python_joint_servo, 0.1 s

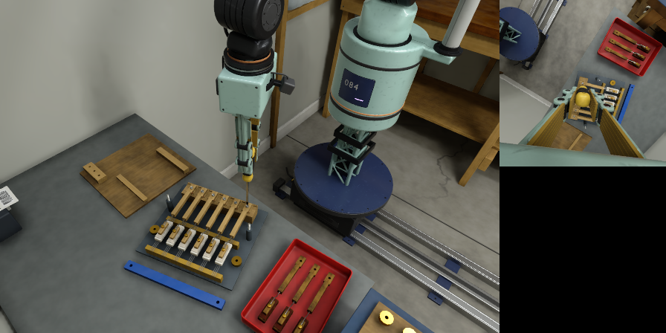R joints -4 38 105 0 37 -111, 784 49 232, 0 0 -100, 91 43 0, 31. Torso joints 148. Base. Camera 1207 422 785, -53 -46 -72, -66 75 1
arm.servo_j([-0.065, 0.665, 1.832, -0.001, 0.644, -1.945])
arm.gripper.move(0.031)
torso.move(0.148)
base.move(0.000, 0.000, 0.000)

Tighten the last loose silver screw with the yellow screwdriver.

arm.servo_j([-0.064, 0.665, 1.831, -0.001, 0.645, -1.988])
arm.gripper.move(0.022)
